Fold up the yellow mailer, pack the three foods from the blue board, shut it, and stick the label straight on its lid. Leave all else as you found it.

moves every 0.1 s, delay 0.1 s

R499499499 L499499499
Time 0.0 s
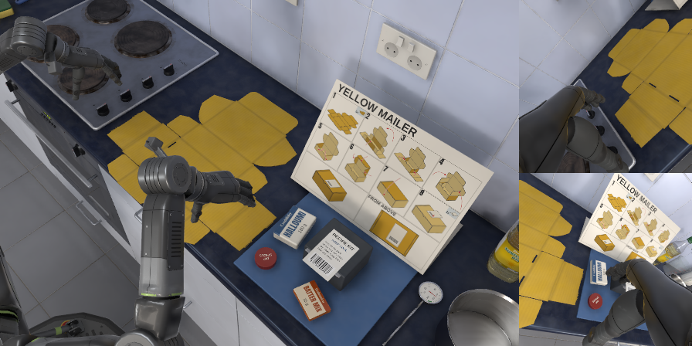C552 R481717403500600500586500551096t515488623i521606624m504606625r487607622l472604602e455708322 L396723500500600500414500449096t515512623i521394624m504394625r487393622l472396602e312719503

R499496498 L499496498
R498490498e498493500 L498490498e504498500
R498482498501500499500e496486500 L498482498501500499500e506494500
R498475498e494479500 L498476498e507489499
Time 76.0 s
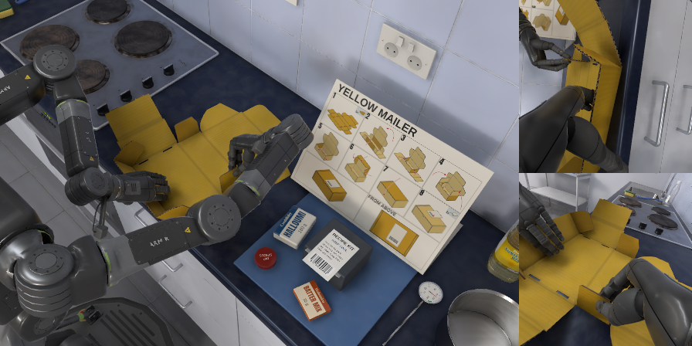C552 R486755456466590475429493571000t516539624i519551626m504550624r488547620l472549610e477714392 L427764441486587548402493484096t515512623i521394624m504394625r487393622l472395602e382694484

R499500500500491500500
R497500501500488500500
R497499500500491499500t500526488i500479490
R497499499499500499500
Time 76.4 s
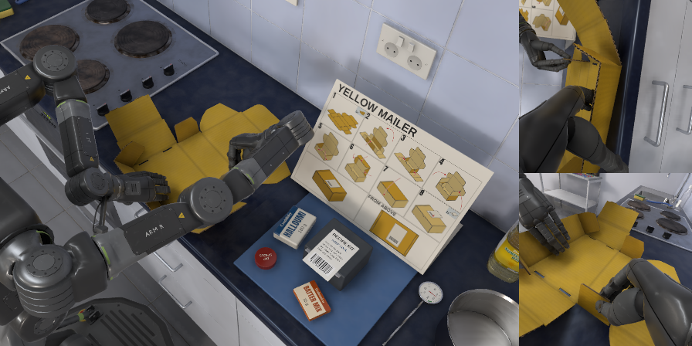C552 R486755456468590472423492563000t516539624i519552626m504549624r488547620l472549610e473709400 L427764441486586548402493484096t515512623i521394624m504394625r487393622l472395602e382694484

R499499498500508499500
R500499497500509500500
hold
R498499500500502500500
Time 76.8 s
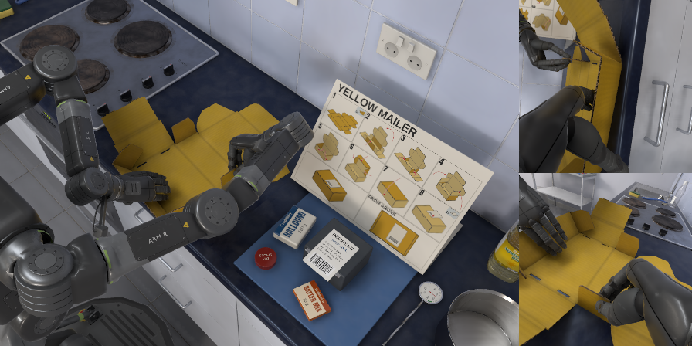C552 R487755456467590473427493568000t516539624i520551626m504550624r488547620l472549610e476712395 L427764441486586548402493484096t515512623i521394624m504394625r487393622l472395602e382694484

hold
hold
hold
L499503508500505500500
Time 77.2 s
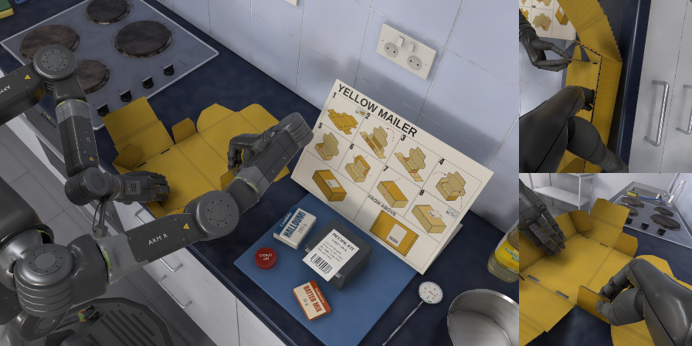C552 R486755456467591474428493569000t516539624i520551626m504550624r488548620l472549610e476713394 L427764441486587548402493484096t515512623i521394624m504394625r487393622l472395602e382694484

Rt499526489r501498499 L499506516500510500500e483493514
L498511516500509500500
R498499500500500499500 L498513508
R496497498500503495500 L498511502495502499500
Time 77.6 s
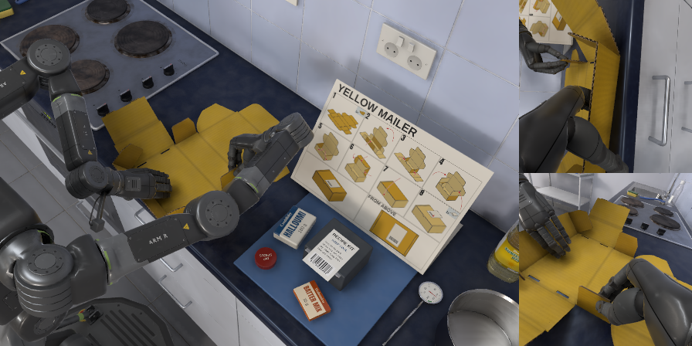C552 R486755456467591474428493569000t515539624i520551626m504550624r488547620l472549610e476713394 L427766445491587549400494493096t515512623i519393624m504394625r487393622l472395602e377693487

R495495496500507490500 L498509504490502501500
R493494495500509487500t500526488i499480491m500497499r500499499e518512459 L498507506487503502500i503501501
R492494495501510486500 L498507507486503503500i506501501
R489493492506507486500 L498507507485503504500i507501501
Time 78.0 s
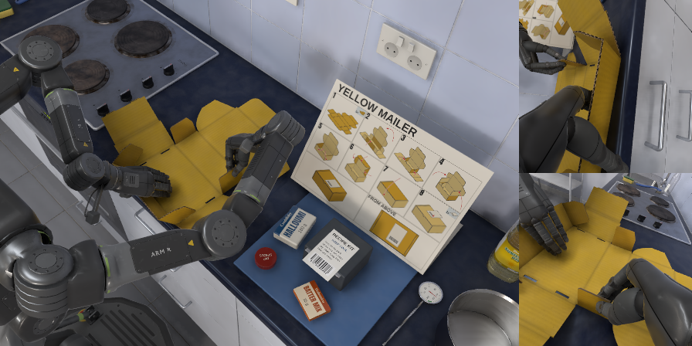C552 R485754455477594476434503575000t514538624i520550626m504551625r488549621l472549610e481717385 L427767446496592539400497499096t515512623i516394624m504394625r487393622l472395602e371694492

R488492489511503486500 L498507506485503504500
R486492485515500487500 L497508505485503505500
R486493484516499487500 L497508505485503505500i506501501m500499501
R485494484517499486500 L497508505485504506500i506501501e479500508
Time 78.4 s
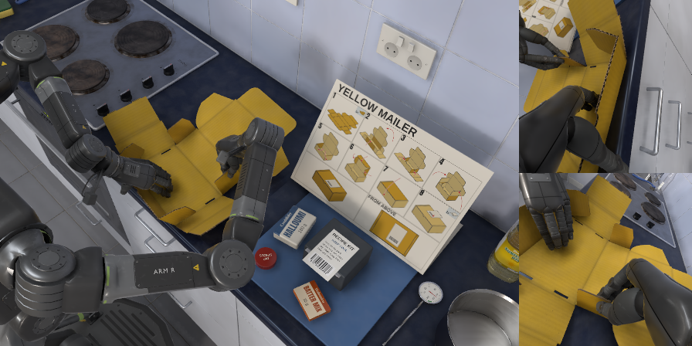C552 R482752452494599491438504578000t514538624i521550626m504551625r488550621l472549610e486720369 L427767447499598521400498504096t515512623i520394624m504394624r487393622l472395602e359695498

R484495485517498486500 L497509506485504506500i506501500e482499506
R484497485516497486500 L497509506485504506500i504501500m500498502e484498505
R484499485516497486500 L497509506485503507500i502500500
R484501486515498485500 L496509505485504507500
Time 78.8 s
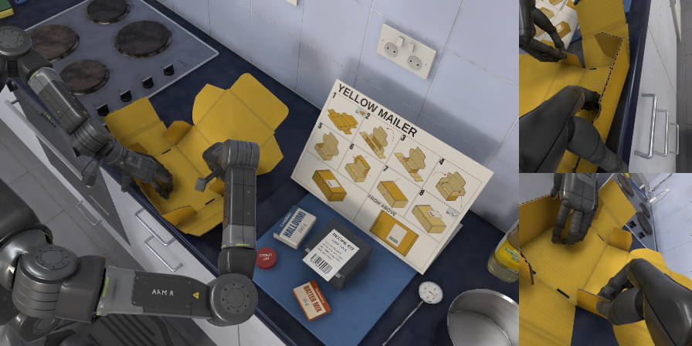C552 R478751447514598512436499577000t514538624i521550626m504551625r488549621l472549610e487723353 L427767448498600503401498511096t515512623i525397625m503395624r487393622l472395602e350695502

R483503486514499485500 L497509505485504508500m501497503
R483505487513499484500t502526488i498482492r501496498 L497509505485504508500i497497499
R483507487513499484500 L498509505485503508500i496497499
R484509488513499484500 L498511503489502507500m502497502
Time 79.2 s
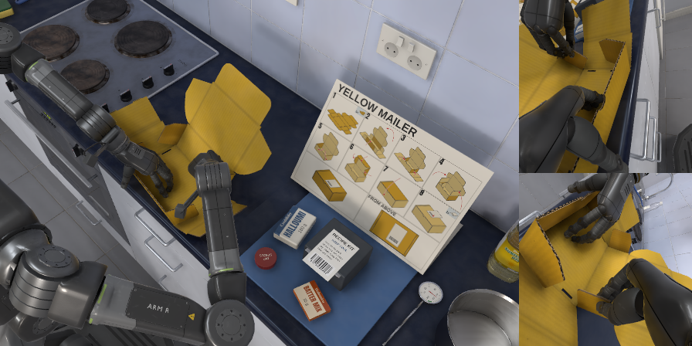C552 R473752443534589530435499576000t514538624i521550625m504551625r488549620l472549610e486724339 L427766450496599485401498517096t515512623i524396625m503394625r487393622l472395602e344693503

R485511488513499485500
R486512489513500484500 Lm501497501
R486514489513500484500t503528488i497484493r500498499 L498511497499501507500
R487515490513500484500
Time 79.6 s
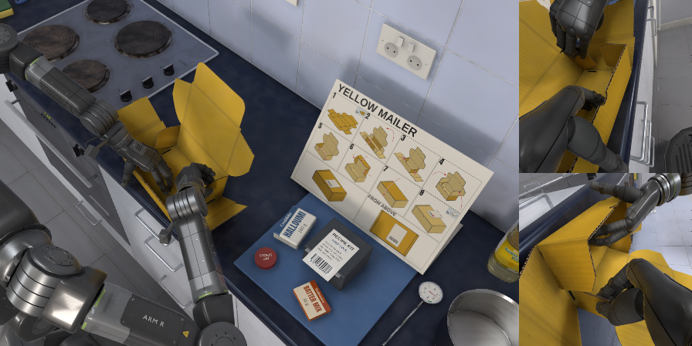C552 R469754440552573545435500576000t514537624i522549625m504550625r488549620l472549610e482727329 L427766451495598479402499518096t515512623i521394624m505394626r487393622l472395602e342693504

R489516490512499485500 Lt499499500m500496500
R492512493508499490500
hold
R499503500501500500500 L498511498m500496500
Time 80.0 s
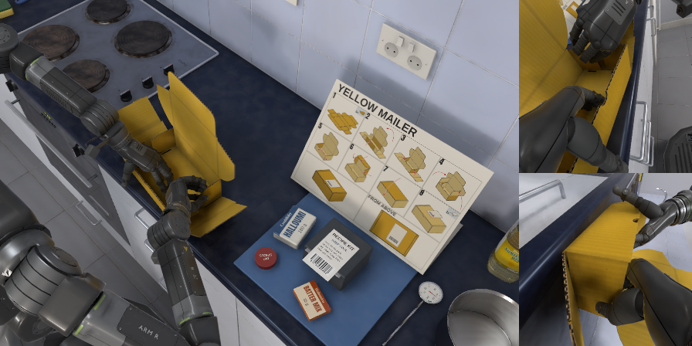C552 R465758437563555555434501575000t515537625i523549625m504550625r488549620l472549610e476733321 L427766451495598479402498518096t515511623i521394624m505394625r487393622l472395602e342693504

hold
Lt500501500m499496501
Lm499496501
hold
L498511498499502506500
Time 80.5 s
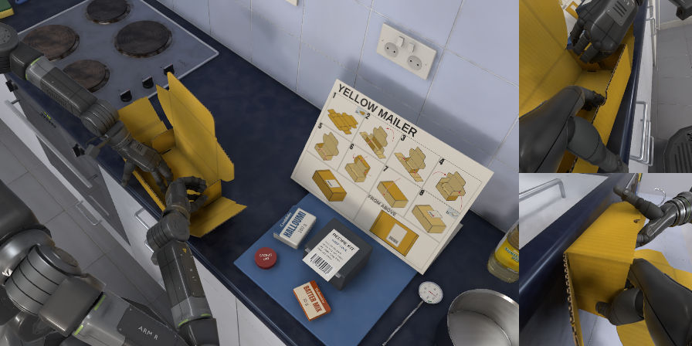C552 R465758437563554555434500575000t515537625i523549625m504550625r488549620l472549610e476733320 L427766451494598479402498518096t515513623i521394624m504394625r487393622l472395602e342693504

Rt504528487i496484492 L498510499496505507500m499496501
R500502499500500500500 L499510501492508508500t500499500
R499503497504502496500 L499509500493508508500m500496501e506508499
R498503495508503491500 Le509506498
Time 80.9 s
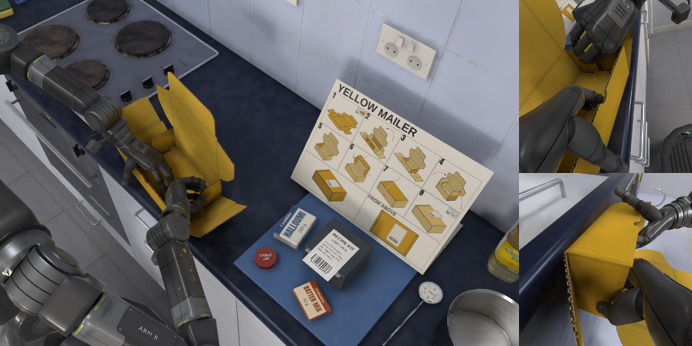C552 R465758437564553556434500575000t514538624i521550625m504551625r487550620l472549610e476733320 L427765451492596474403498524096t516512623i521394624m503394625r487394622l472395602e342694504

R498503495t505527488i499482491r501496498
R499502496503501496500 L498510497500501505500t499499500
L497506496507501503500
L497499495513502502500t499494502i500503501m500502501r500504500l500502501
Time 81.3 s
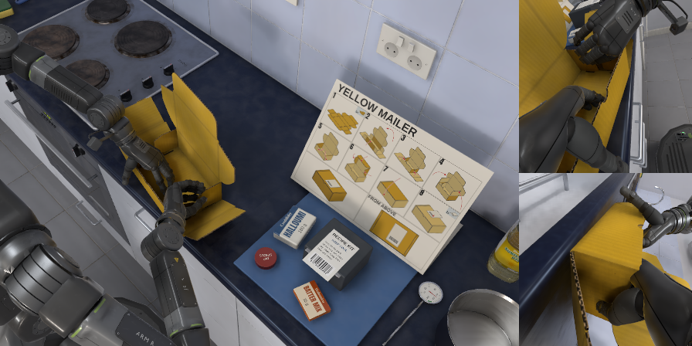C552 R465758436569545557436500577000t515539624i520551625m504551625r488550620l472549610e472737317 L427765451491596474403498526096t516511623i521394624m504392625r488392622l472395602e342694504

Re498502500 L497479495512502502500i500508501m499510500r500509500l500506503e511468496
L499456497t500496501i500511501m500515500r500511500l500508504e502463496
L500439500t500499500i500512500r500511500
L498436500i500511500m500510500r500512500l500504502
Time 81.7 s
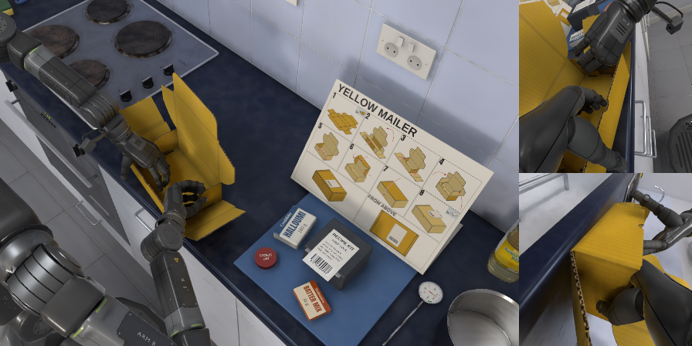C552 R465758436569545557436500577000t515539624i520551625m504551625r488549620l472549610e472737317 L427755450490599486404494526088t515506625i521404626m504403625r487403622l472402605e345684503

L496437503499503496500t500499500i499500500m500501500r500505500l501505502
L492441508498505491500t500486502i500503501m500503500r500503500l501506503e467486502
L482456524497506487500t500498500i500502500m500502500r500502500l500507502
L472473539497506487500t500495500i500503500m500505500r500503500
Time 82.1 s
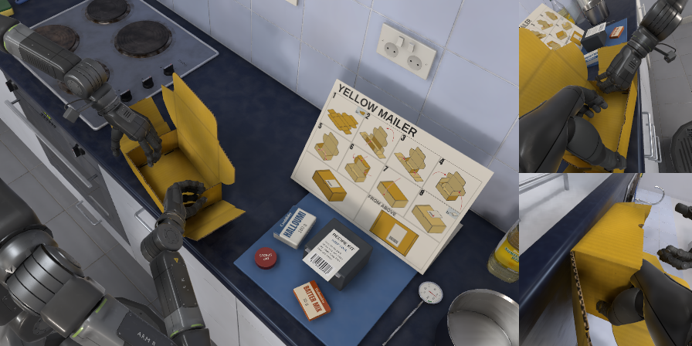C552 R465758436569545557436500577000t515539624i520551625m504551625r488549620l472549610e472737317 L425732452497599485405501530077t515500625i521410626m504408626r488411622l473408608e337675502

L465488550497506487500t500494499i500502499m500505500r500503500
L464493553497506487500t500493500i500499500m500501500
L464495554497507487500t500491501i500507500m500503500e442530492
L466497553498507487500t500501500i500502500e450524489
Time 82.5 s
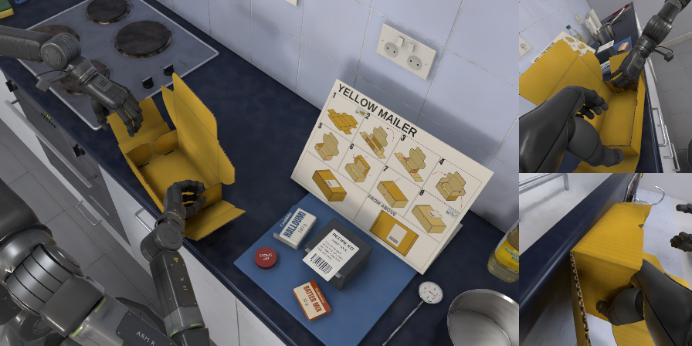C552 R465758436569545557436500577000t515539624i520551625m504551625r488549620l472549610e472737317 L413726470513597481409520537067t515494625i521412626m504412626r488414622l472412609e312685503

L469500555498507487500t500499500e462520489
L474504557498506487500t500501499
L480508559498506487500
L484512560498507487500t500501500i500501500m500501500
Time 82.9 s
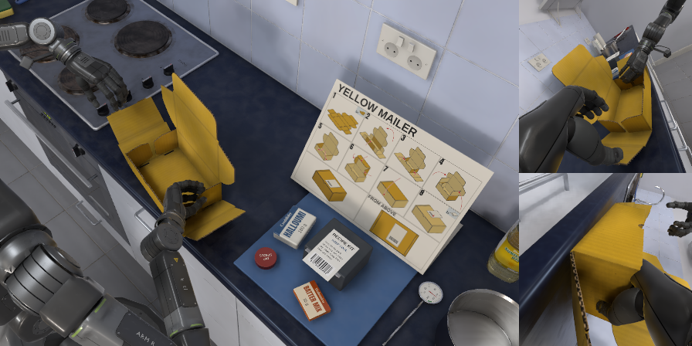C552 R465758436569545557436500577000t515539624i520551625m504551625r488549620l472549610e472737317 L402727492528593476418536544063t515493625i521415625m504414626r488414622l472412609e296693499

L487517559498507487500t500490500i500506500m500503500
L490524553498506487500t500499500i500499500m500500499
L495538535499504492500i500498500m500499500e516531502
L500550516e514534500
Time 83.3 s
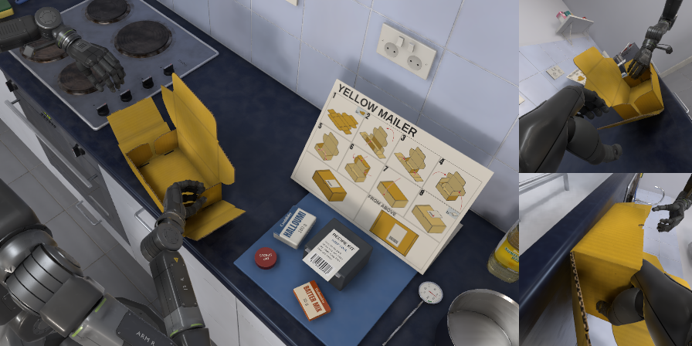C552 R465758436569545557436500577000t515539624i520551625m504551625r488549620l472549610e472737317 L398734513542586470429551549058t515489625i521417626m504416625r488414622l472412609e298701500

L504549500e509531497
L506539494e505521497
Rt505526489m500495498 L505521494
hold
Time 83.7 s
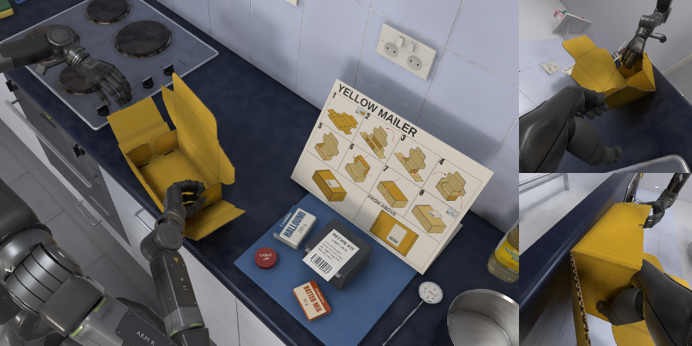C552 R465758436569544557436500577000t515539624i520551625m504551625r488549620l472549610e472737317 L399751514542585470430552549062t515492625i521415625m504414626r488414622l472412609e302712499

hold
L500500499500500500500
hold
hold
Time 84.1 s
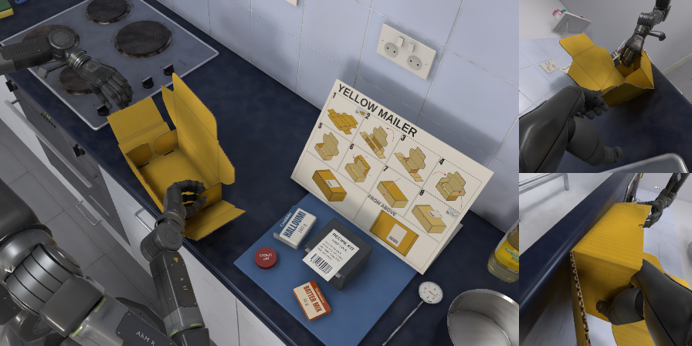C552 R465758436569545557436500577000t515539624i520551625m503551626r488549620l472549610e472737317 L399752514542585470430552550062t515492625i521415625m504414626r488414622l472412609e302713499

L516494489497504495500t500501500i500499500m500499500r500499500l501500501e512513500
L531489478494508492500t500503500i500497500m500498500r500497500e526524500
L536484471493510491500
L530481471495509494500t500503500i500497500m500497500r500497500l500497499
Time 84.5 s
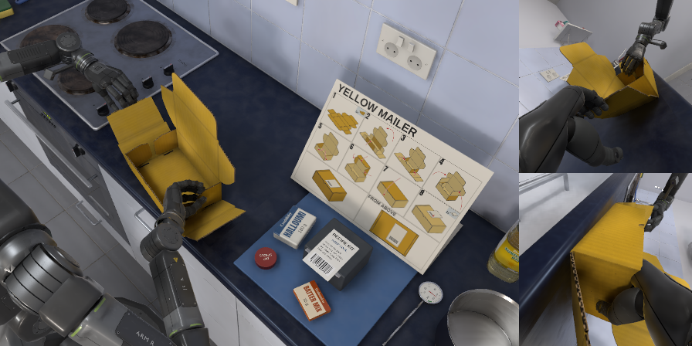C552 R465758436569544557436500577000t515538624i520551625m503551626r488549620l472549610e472737317 L406749508546581463437559551065t515493625i521413626m504413625r488412622l473411609e307718499

L526483470495508495500t500504500i500497500m500496500r500497500l500496498e520513499
L526487468495508495500i500497500l500496498e522516498
L528492466494509494500t500503500i500497500m500495500r500497500l500496499e526517497
L530494464495510495500l500499500e531517496
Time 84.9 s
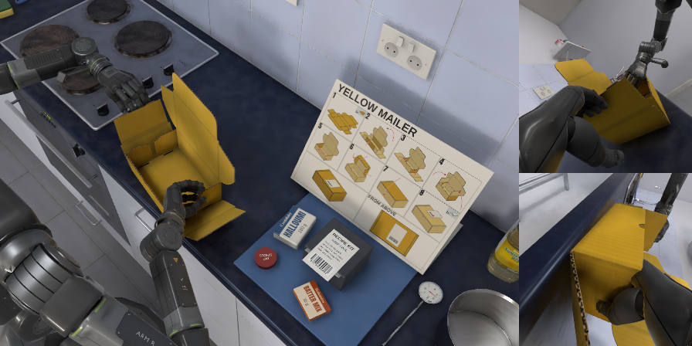C552 R465758436569544557436500577000t515538624i520551625m503551626r488549620l472549610e472737317 L416744496547575453448567553073t515497625i521410626m504410625r487409622l473408608e315723499

L530498465496510496500i500498500m500498500e535518494
L528502468497510498500t500499500i500500499m500502500r500501500
L525509470500508500500t500496500i500502500m500501500
L523514472505505503500t501490500i500505500m500503499
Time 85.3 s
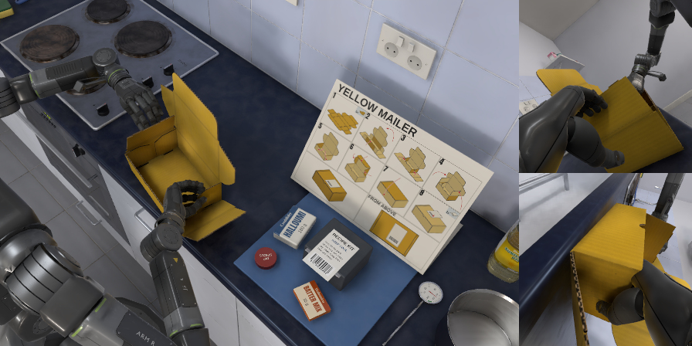C552 R465758436569544557436500577000t515539624i520551625m503551626r488549620l472549610e471737317 L427743483543570443458572556074t515498625i521409625m504408625r487408622l473407608e328730497

L519517478511501506500t500500499i500500501m500499500
L516516486516499509500t500501500i500501500m500501500r500502500l500502501
L513514493519497509500m500501501r500503500
L510511497520496507500t500497500m500503500r500502500l500504501
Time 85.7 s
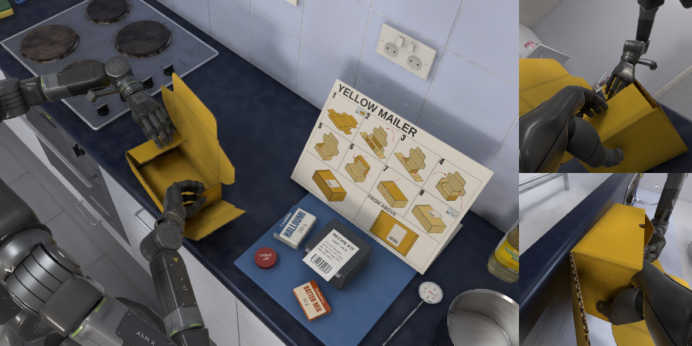C552 R465758436569544557436500577000t515538624i520551625m503551626r488549620l472549610e471737317 L434750476535581453454559566070t515495624i521411626m504410625r488409622l473408608e335730497

L507509499521495504500t500499500i500499500m500501500r500504500e498482508
Rt505525489i499481492m501495497 L505508500521494502500t500492500i500503500m500501500r500505500l500504500e495482508
L504507500521495500500t500494500m500501500
L502507500521495500500t500493500i500505500m500502500r500503500l500502500
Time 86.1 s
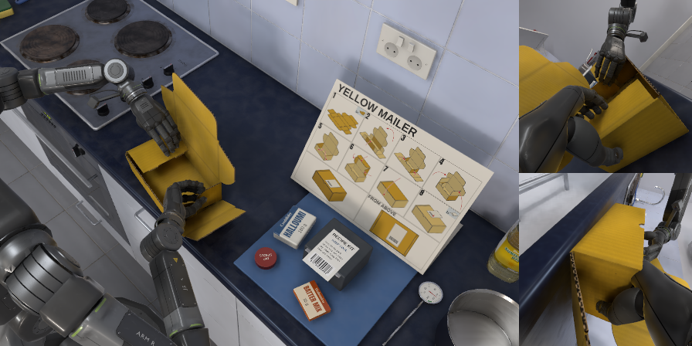C552 R465758436569544557436500577000t515538624i521551626m504551626r488549620l472549610e471737317 L437754477533592479446536576065t515491625i521411625m504411625r488414622l473413609e335723499

Ri498483492r500498499 L500505500521496498500t500495500i499506500m500503500r500503500l500502500
L499505500522497497500t500495500i499506500m500504500r500504500l500503500
L498504500522498495500t499495500i500506500m500504500r500504500l500504500
L498504499521498494500t499495499i500505500m500504500r500504500l500503500
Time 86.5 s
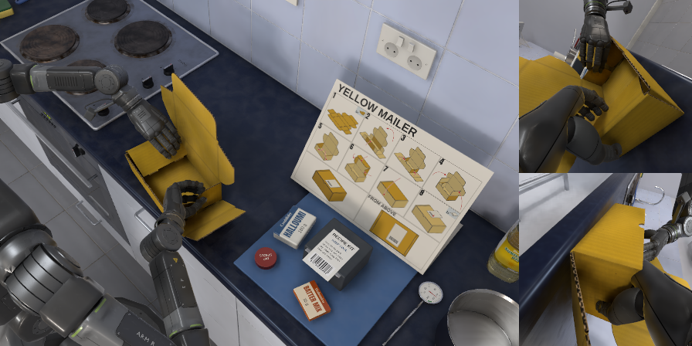C552 R465758436569544557436500577000t515538624i520551626m504551625r487549620l472549610e471737317 L437756478536593508443515581056t516486625i521416625m504415625r488418622l473417609e332718501

L497504500520498493500t499495499i500505500m500503500r500503500l500503500
Ri499481492 L496504500519499492500i500506500m500503500r500503500l500503500
L496503501519500492500t500496500i500507500m500503500r500503500l500503500
L496503501517500492500t500496500i500506500m500503500r500503500l500503500e491500500
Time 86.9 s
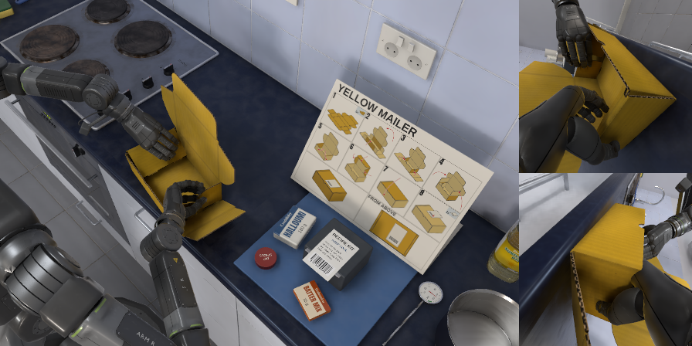C552 R465758436569544557436500577000t515538624i520551626m504551625r487549620l472549610e471737317 L436757478544584532442499582049t515482624i521418625m504419625r488422622l473421609e329716502

L497502502515501491500t501496500i500506500m500503500r500503500l500503500
L497502503512501492500t500496500i500506500m500503500r500503500l500503500
L497502504507501494500i500506500m500503500r500503500l500503500
L497501504502500497500t500497500i499507500m500503500r500503500l500503500
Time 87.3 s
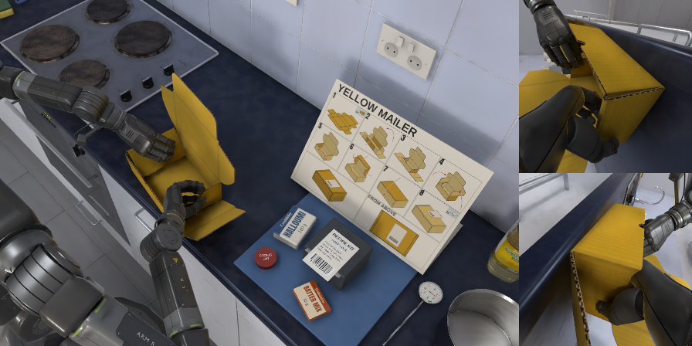C552 R465758436569544557436500577000t515538624i520550626m504551625r487549620l472549610e471738317 L435758479553571546443491581041t515477624i521421626m504423625r488426622l473424609e325717502

L496501506496500496500t500497499i499507499r500503500
L496500506492500495500t500497499i500508499m500503500r500503500l500502500
L497500506491500494500t500497500l500502500
L498499505493500495500t500498500r500502500l500502500
